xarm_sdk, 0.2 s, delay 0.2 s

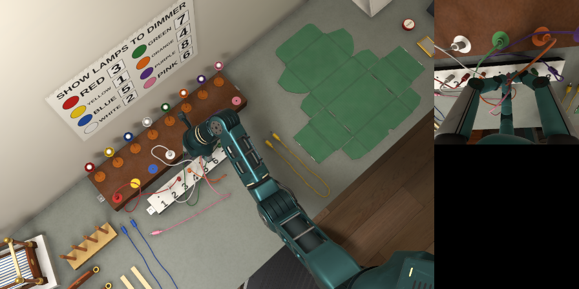R 562 -247 864, -2 1 -100, -87 -50 1, 4, tips 0 -7 151, 14 8 152, -6 3 151. Base. Camera 352 89 2211, 13 -27 -96, -91 -41 0
arm.set_servo_cartesian([561.9, -247.2, 863.7, 179.4, 1.3, -60.0])
arm.set_gripper_position(22)
arm.move_thumb(0.0, -7.4, 150.7)
arm.move_index(14.4, 8.3, 152.2)
arm.move_middle(-5.8, 3.3, 151.1)
base.move(0.0, 0.0, 0.0)

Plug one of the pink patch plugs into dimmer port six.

arm.set_servo_cartesian([559.5, -250.0, 847.0, 179.5, 1.5, -59.9])
arm.set_gripper_position(112)
arm.move_thumb(0.0, 12.8, 137.7)
arm.move_index(-16.1, -9.2, 129.7)
arm.move_middle(20.2, -11.6, 129.1)
